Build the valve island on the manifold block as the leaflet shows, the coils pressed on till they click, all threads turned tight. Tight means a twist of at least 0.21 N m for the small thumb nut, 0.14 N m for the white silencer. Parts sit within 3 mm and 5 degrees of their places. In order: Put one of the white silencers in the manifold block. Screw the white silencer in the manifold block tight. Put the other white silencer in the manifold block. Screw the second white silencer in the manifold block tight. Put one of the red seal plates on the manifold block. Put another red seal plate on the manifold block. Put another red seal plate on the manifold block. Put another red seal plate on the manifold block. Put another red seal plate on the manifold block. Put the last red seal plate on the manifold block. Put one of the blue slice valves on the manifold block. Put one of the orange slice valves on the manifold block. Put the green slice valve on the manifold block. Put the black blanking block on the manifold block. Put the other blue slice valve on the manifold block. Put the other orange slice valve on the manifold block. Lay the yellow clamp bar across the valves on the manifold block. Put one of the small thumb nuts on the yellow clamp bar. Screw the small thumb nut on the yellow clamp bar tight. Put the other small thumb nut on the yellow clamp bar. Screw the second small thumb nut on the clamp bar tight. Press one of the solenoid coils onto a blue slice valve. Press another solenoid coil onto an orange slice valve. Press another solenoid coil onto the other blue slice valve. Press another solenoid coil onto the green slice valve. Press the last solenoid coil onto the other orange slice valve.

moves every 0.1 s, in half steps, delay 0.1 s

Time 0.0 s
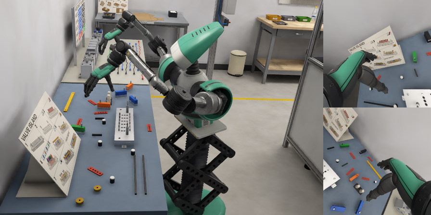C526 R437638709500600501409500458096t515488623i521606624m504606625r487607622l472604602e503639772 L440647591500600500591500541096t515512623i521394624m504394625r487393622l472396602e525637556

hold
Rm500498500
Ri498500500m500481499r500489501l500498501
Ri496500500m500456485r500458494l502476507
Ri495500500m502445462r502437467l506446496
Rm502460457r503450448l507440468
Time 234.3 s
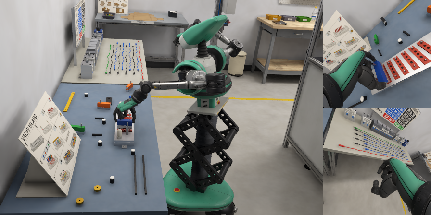C526 R548667862500600500410500544012t517527606i517566608m506543574r490540566l479540559e646653836 L466698619501600500600499507049t515498624i515413622m506455563r490457556l478458551e574639617

L500508500
L500508500
L500508500
L500508500
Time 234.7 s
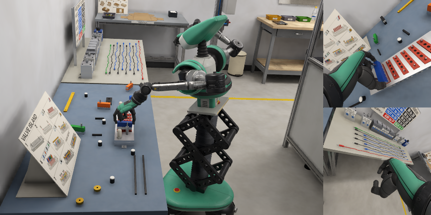C526 R548667862500600500410500544012t517527606i517566608m506543574r490540566l479540559e646653836 L466700619501600500600499507049t515498624i515413622m506455563r490457556l478458551e574639616

L500508500
L500508500
L500506500
hold
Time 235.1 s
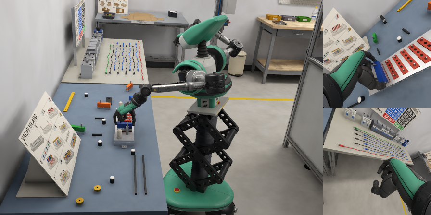C526 R548667862500600500410500544012t517527606i517566608m506543574r490540566l479540559e646653836 L466702619501600500600499507049t515498624i515413622m506455563r490457556l478458551e573639616

L501502499
hold
hold
Lt500491501i500508500
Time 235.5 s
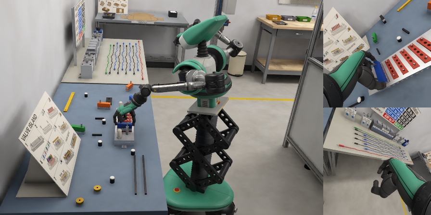C526 R548667862500600500410500544012t517527606i517566608m506543574r490540566l479540559e646653836 L466702619501600500600499507049t515498624i515413622m506455563r490457556l478458551e573639616

Lt499500500i500501500
Lt500501500i500499502
Lt500501500i500499503
Lt500502500i500499503
Lt500503500i500498501
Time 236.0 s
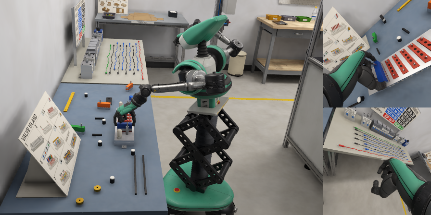C526 R548667862500600500410500544012t517527606i517566608m506543574r490540566l479540559e646653836 L466703619501600500600499507053t515500624i515410625m506455563r490457556l478458551e573639616

Lt500505500i500493500m500501504r500502504l501502502
Lt500503500i500494500m500501507l501502503
Lm500501507r500502507l501502506
Lm500500506
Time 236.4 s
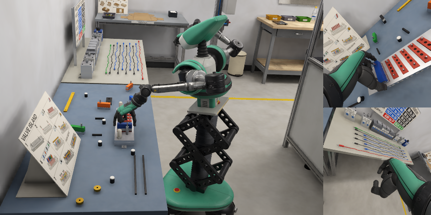C526 R548667862500600500410500544012t517527606i517566608m506543574r490540566l479540559e646653836 L466703619501600500600499507060t515504624i515403625m506456568r490459559l479460553e573639616

Lm500500504r500500504l500501503
Lm500500503r500500502l500500502
Lr500500502l500500502
hold
L501488501
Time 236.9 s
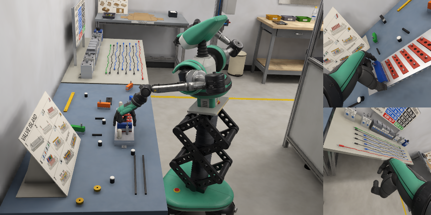C526 R548667862500600500410500544012t517527606i517566608m506543574r490540566l479540559e646653836 L466703619501600500600499507060t515504624i515403625m506457574r490459565l479461558e573639616

L500470503
L499460510500504500500
L498464526500510500500
L498476550500518500500
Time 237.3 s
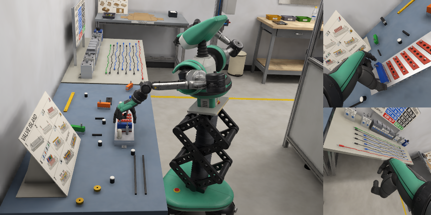C526 R548667862500600500410500544012t517527606i517566608m506543574r490540566l479540559e646653836 L466698620500600500600499506060t515504624i515403625m506457574r490459565l479461559e574639617

L495488577500528500500
L492496601500536500500
L494498614500542500500
L494498619501544499500
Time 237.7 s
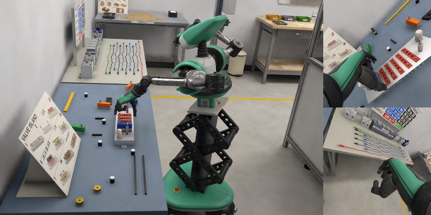C526 R548667862500600500410500544012t517527606i517566608m506543574r490540566l479540559e646653836 L465694635500600500599500487060t515504624i515403625m506457574r490459565l479461559e572640616

L493498621501546499500
L493498621500546500500e438520479
L493498618501544501500
L493498618501544501500
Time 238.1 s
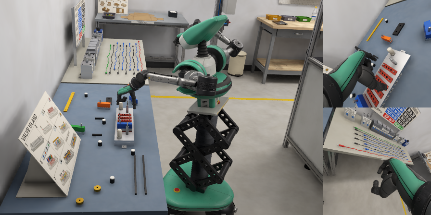C526 R548667862500600500410500544012t517527606i517566608m506543574r490540566l479540559e646653836 L464694660501600499590499456060t515504624i515403625m506457574r490459565l479461559e561642612

L494502619501544499500
L494506619501544499500
L493506621501544501500
L493506621501544501500
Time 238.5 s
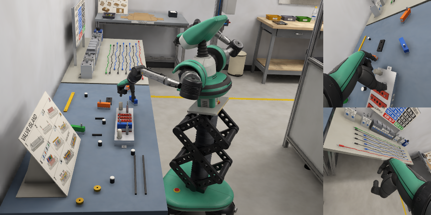C526 R548667862500600500410500544012t517527606i517566608m506543574r490540566l479540559e646653836 L463694685501600499571499430060t515504624i515403625m506457574r490459565l479461559e541646610

L493506618501544501500
L494508619501544501500
L494508619501544501500
L494508619500544500500
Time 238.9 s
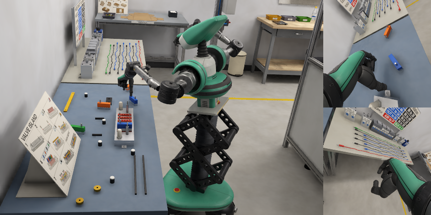C526 R548667862500600500410500544012t517527606i517566608m506543574r490540566l479540559e646653836 L462696710500600499545499411060t515504624i515403625m506457574r490459565l479461559e515656617

L494506619500544500500e394552587
L493506621501544501500
L496506621501546501500
L496506621501544501500
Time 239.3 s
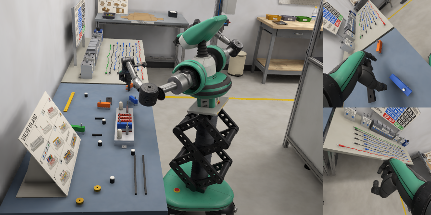C526 R548667862500600500410500544012t517527606i517566608m506543574r490540566l479540559e646653836 L461698736500600499514499401060t515504624i515403625m506457574r490459565l479461559e492667636

L494506619501544501500
L495508612501542501500
L496508599501536501500
L495512577501528501500e481500583
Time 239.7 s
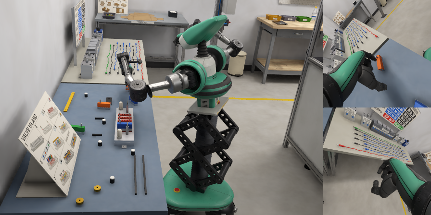C526 R548667862500600500410500544012t517527606i517566608m506543574r490540566l479540559e646653836 L460699761500600499481499402060t515504624i515403625m506457574r490459565l479461559e479673662

L497516551501520501500
L499512528501510501500
L499508513501504501500
hold
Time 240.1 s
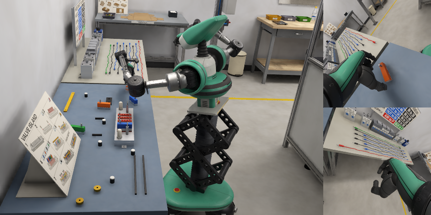C526 R548667862500600500410500544012t517527606i517566608m506543574r490540566l479540559e646653836 L460702773500600499466499406060t515504624i515403625m506457574r490459565l479461559e477674675

hold
hold
hold
L504506498t500502500i500498500
L508514497501502499500
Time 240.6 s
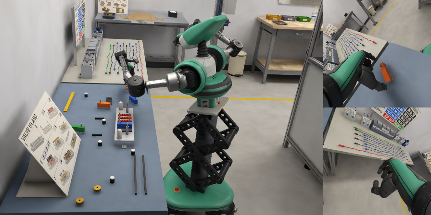C526 R548667862500600500410500544012t517527606i517566608m506543574r490540566l479540559e646653836 L460702773500600500465500406060t515504624i515403625m506457574r490459565l479461559e477674676

L507524498
L503530500
L500530500
L500526500
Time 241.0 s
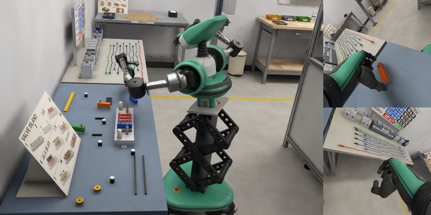C526 R548667862500600500410500544012t517527606i517566608m506543574r490540566l479540559e646653836 L461707773500600501464501407063t515506624i515401625m506457574r490459565l479461559e477676675

L501520499
L501514499
hold
L500502500
